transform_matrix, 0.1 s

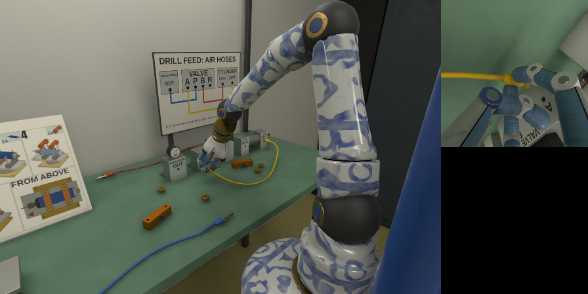R 536 -43 895, 41 1 -91, 91 -1 41, 18, tips 0 29 102, 11 0 141, -11 1 142. Base. Camera -73 411 1277, 72 -59 -36, -64 -77 -1
matrix: 0.005 0.911 0.412 0.536 1.000 -0.008 0.005 -0.043 0.008 0.412 -0.911 0.895; gripper: 0.018; thumb: 0.000 0.029 0.102; index: 0.011 0.000 0.141; middle: -0.011 0.001 0.142
base: 0.000 0.000 0.000

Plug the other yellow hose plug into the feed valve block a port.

matrix: 0.004 0.911 0.412 0.538 1.000 -0.005 0.003 -0.051 0.005 0.412 -0.911 0.896; gripper: 0.003; index: -0.009 -0.002 0.130; middle: 0.007 -0.002 0.130
base: 0.000 0.000 -0.001
